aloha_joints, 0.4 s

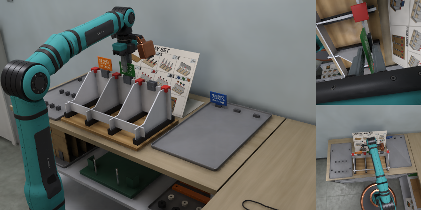R joints 3 -3 90 0 93 98, 619 -32 235, 0 0 -100, 98 -20 0, 17. Base. Camera -730 -896 827, 79 42 -44, 45 -89 -5
[0.058, -0.056, 1.573, 0.002, 1.625, 1.716, 0.16, 0.000, 0.000, 0.000]

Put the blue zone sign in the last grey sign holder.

[0.058, -0.055, 1.557, 0.002, 1.640, 1.719, 0.16, 0.000, 0.000, 0.000]
